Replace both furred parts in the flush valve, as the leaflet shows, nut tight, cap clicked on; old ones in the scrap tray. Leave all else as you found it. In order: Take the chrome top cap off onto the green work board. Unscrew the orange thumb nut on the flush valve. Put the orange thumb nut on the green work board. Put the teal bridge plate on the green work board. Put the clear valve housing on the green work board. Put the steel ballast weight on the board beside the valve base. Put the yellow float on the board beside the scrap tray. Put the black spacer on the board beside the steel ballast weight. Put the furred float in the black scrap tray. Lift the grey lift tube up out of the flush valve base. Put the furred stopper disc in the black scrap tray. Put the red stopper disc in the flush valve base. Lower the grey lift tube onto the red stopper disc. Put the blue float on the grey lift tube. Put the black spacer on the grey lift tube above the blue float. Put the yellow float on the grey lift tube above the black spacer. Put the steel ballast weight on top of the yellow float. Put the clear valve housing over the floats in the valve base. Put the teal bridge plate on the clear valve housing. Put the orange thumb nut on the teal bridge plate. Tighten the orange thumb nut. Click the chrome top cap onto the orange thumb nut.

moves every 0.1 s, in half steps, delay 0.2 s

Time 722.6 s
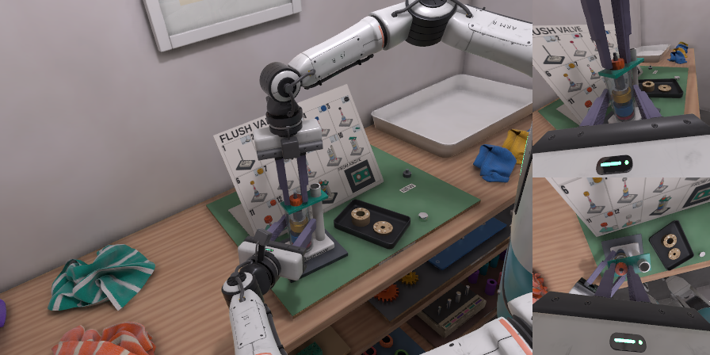C533 R498625414500600500599500510027e569544436 L499642416541520589591500458056e493602290

R498502501500584500500
R499502502499574498504
R498502501499564498500
R498502501500550500500
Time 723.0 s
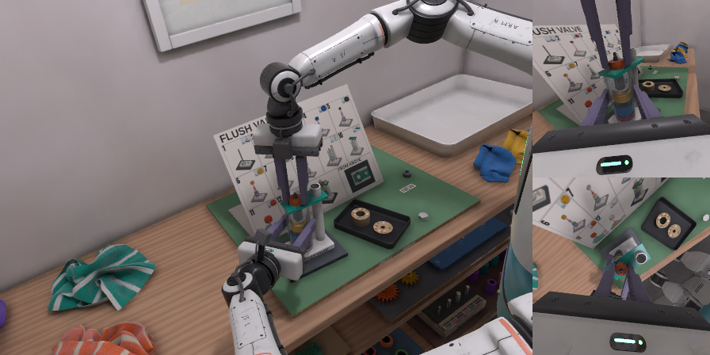C533 R498625414500600500590500457028e569543435 L499642416541520589591500458056e493602290

R498502501500530500500
hold
R499502502500506500504
hold
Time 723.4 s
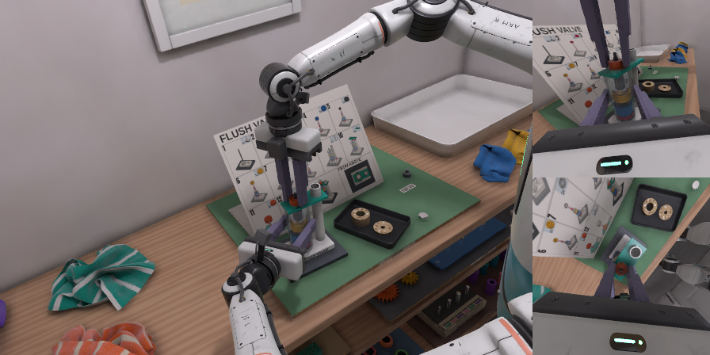C533 R498625414500600500579500438028e569542434 L499642416542520589591500458056e493602290

hold
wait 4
R499502502500524500500
R499502502500546500500
R498502501500556500500
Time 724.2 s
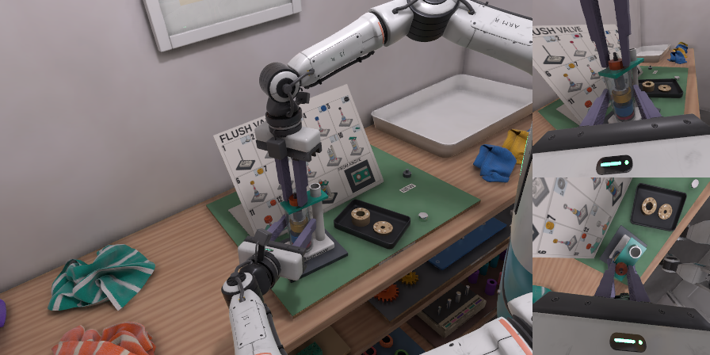C533 R498625414500600500575500434028e569541434 L499642416542519589591500458056e493602290

R498502499500552500500e499488488
R498502501500532500500
R498502501500512500500
hold
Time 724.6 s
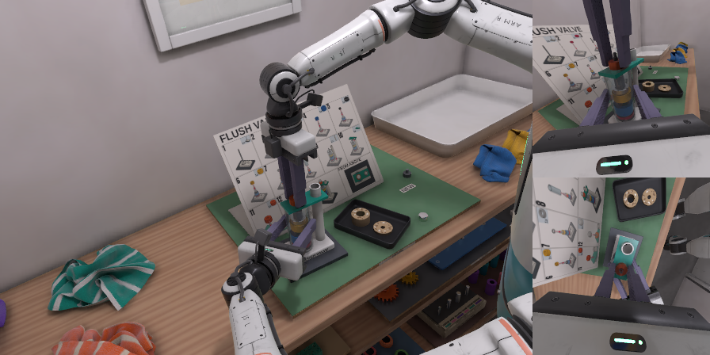C533 R498625414500600500550500413027e569539432 L499642416542519589591500458056e493602290

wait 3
R498504501
hold
hold
L500508500
R498506501500500500510 L500502500496498501519
L500500500
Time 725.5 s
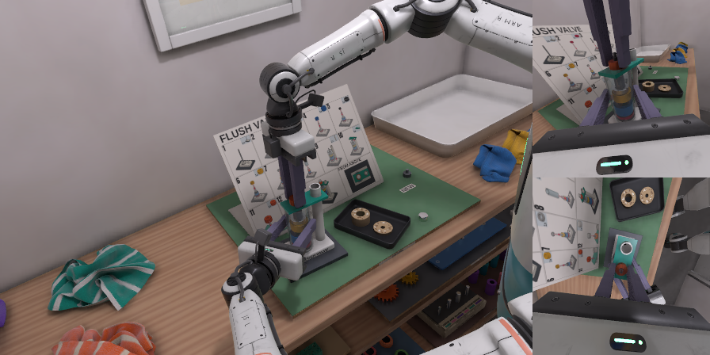C533 R498625414500600501549501413027e569539432 L499642416542520589591500458056e493602290

hold
hold
hold
hold
